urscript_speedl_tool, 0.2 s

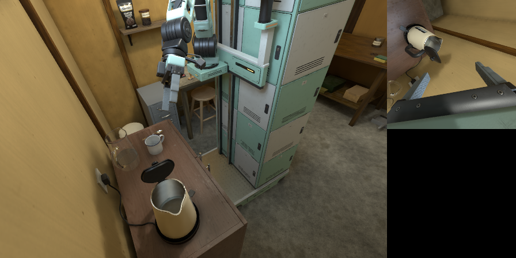R -103 299 458, -16 65 -75, 38 -66 -65, 110. Camera 777, -7 66 74, 99 10 0

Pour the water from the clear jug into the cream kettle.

speedl(in_tool([-0.134, -0.223, 0.082, 0.16, -0.66, -0.12]), a=5)
rq_move(0)
